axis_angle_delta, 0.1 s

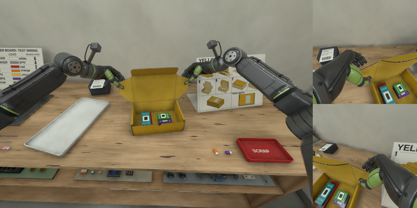R 655 -168 190, -6 65 -76, 100 8 0, 33, tips 15 23 124, 21 71 125, 4 71 125, -12 72 122, -27 74 109. L 631 142 192, 6 -64 -76, -100 -9 0, 47, tips 15 -16 124, 21 -78 125, 4 -78 125, -13 -78 122, -28 -80 109. Base. Head -2 39. Camera 109 -3 483, 78 -3 -63, -4 -100 0

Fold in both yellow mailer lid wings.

right position: 0.0 0.0 0.0; gripper: 2.8; thumb: 0.0 0.4 0.0; index: 0.0 -0.5 0.0; middle: 0.0 -0.4 0.0; ring: 0.0 -0.5 0.0; little: 0.0 -0.5 0.0
left position: 0.0 0.0 0.0; gripper: 4.1; thumb: 0.0 -0.5 0.0; index: 0.0 0.5 0.0; middle: 0.0 0.5 0.0; ring: 0.0 0.5 0.0; little: 0.0 0.6 0.0
base: 0.0 0.0 0.0
head: 0.1 0.0
